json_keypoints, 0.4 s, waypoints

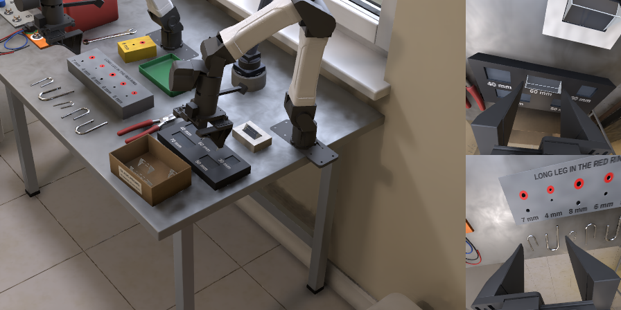R 397 -296 123, 4 1 -100, -2 100 1, 75. L 272 188 45, 18 -1 -98, 1 100 -1, 68. Camera 1211 1417 1252, -49 -60 -63, -78 62 2
{"right": {"points": [391.8, -296.8, 243.1, 398.0, -343.1, 122.8, 395.8, -248.2, 123.7]}, "left": {"points": [250.0, 188.6, 162.5, 272.2, 231.6, 44.3, 271.7, 143.6, 44.9]}}

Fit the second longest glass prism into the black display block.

{"right": {"points": [391.8, -296.7, 243.1, 398.1, -343.0, 122.8, 395.8, -248.1, 123.7]}, "left": {"points": [250.2, 189.0, 202.7, 272.3, 235.3, 84.5, 271.7, 141.1, 85.0]}}
